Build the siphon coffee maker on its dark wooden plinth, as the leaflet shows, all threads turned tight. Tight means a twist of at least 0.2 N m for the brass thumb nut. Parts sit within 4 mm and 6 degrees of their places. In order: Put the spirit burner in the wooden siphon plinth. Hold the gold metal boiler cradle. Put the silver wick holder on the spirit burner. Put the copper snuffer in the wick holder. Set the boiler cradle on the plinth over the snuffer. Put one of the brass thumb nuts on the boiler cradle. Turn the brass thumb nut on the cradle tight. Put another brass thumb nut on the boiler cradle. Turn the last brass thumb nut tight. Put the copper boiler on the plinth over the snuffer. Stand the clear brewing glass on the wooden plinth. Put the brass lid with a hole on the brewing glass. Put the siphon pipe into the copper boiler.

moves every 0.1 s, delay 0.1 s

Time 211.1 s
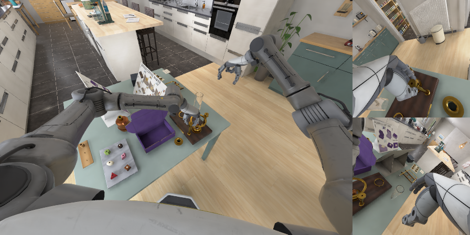C551 R574596405500600500425500567074t511506634i525596636m507596635r489543572e612569307 L521642358498600501401498515019t516468634i525433635m506433635r489456565e414577336

L500498500498554499500t501482494r500499497
L500498499498555499500t501482494
L500498499499555500500t501482494i498512496r500499498
L500498498499554501500t501482495
L500498498499554501500t500487497i499509498m500506498
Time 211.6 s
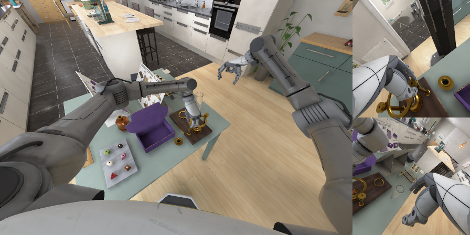C551 R574596405500600500425500567074t511506634i525596636m507596635r489543572e612569307 L521642358501600501457500590019t516467634i525433635m506433635r489454561e436572341

L500498498500555501500t500496499i500502499m500502499r500500501e561491498
L500498498500550501500t500500499i500499500m500499500r500501501
L500498498500531501500
L499498498500506501500t500500499i499500500m500499500
L498499499501478501500i500500499m500498500
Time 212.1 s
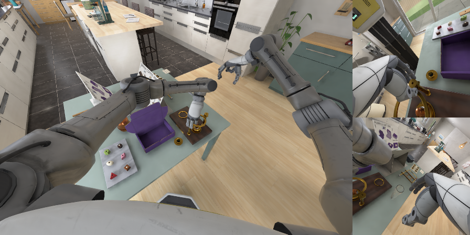C551 R574596405500600500425500567074t511506634i525596636m507596635r489543572e611569307 L521641358500600499531500595022t515469633i526430636m506432635r489455561e459569341

L498499499501458501500t500503500i500497499m500496500e470505503
L498499499500448500500t499507500i500492499m500493500r500501503
L499499499500446499500t499503501i500501500m501502500r500502510e449507501
L498499499500446499500i500503501
L498498499500451499500t500500501i500503500m500504500r500500506
